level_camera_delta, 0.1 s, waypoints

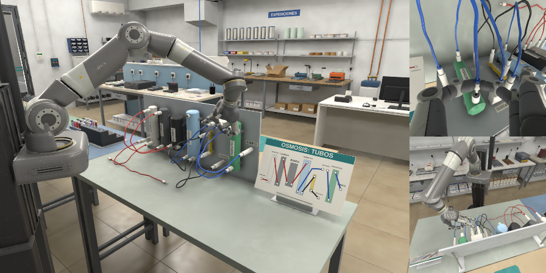R 81 380 1225, -11 86 50, -70 -42 57, 6, tips 0 -17 158, 30 101 174, 0 13 161, -30 92 178. Base. Camera 670, 0 31 95, 100 1 0

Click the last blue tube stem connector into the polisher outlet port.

R501500501500500500494t500509495i500505497m500482488r500500500 B500500500
